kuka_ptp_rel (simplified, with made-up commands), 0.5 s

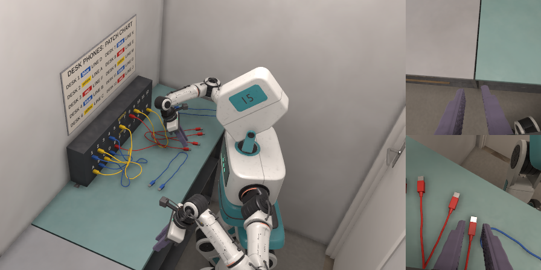R joints 80 72 -77 113 109 -115 -132, 281 -344 57, -47 1 -88, 1 100 0, 28. L joints 119 83 -84 123 101 -96 30, 399 348 214, 40 -9 -91, -21 -98 0, 28. Torso joints 304. Camera 435 1189 1472, -11 -74 -66, -99 5 12

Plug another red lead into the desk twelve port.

R: PTP_REL {A1 -4.32, A2 0.56, A3 -1.74, A4 0.44, A5 -3.88, A6 4.88, A7 -1.06}
R: GRIP(18.9)
